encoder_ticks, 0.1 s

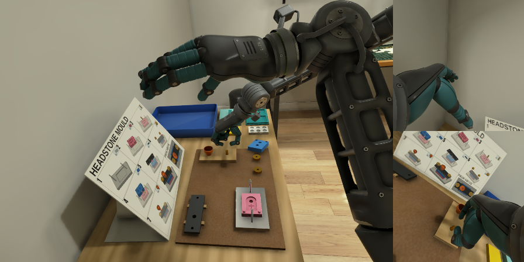R joints 13 58 -36 99 33 -45 38, 523 -371 885, 0 0 -100, 100 0 0, 11, tips 17 29 106, 18 65 107, 6 43 74, -10 40 66. L joints 37 5 -48 121 -41 -95 81, 559 30 1296, 81 -15 -57, -52 -64 -57, 96, tips 15 12 123, 21 -106 124, 4 -106 125, -13 -107 122. Torso joints 560. Camera 465 371 1435, 18 -83 -53, -98 -14 -13
2191,2712,1639,3173,2424,1535,2482,11,17,29,106,18,65,107,6,43,74,-10,40,66,2467,2100,1504,3420,1581,973,2974,96,15,12,123,21,-106,124,4,-106,125,-13,-107,122,560

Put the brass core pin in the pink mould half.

2186,2692,1631,3138,2410,1563,2474,11,18,29,107,18,65,107,6,43,75,-10,40,67,2468,2100,1504,3420,1581,973,2974,96,15,12,123,21,-106,124,4,-106,125,-13,-107,122,560
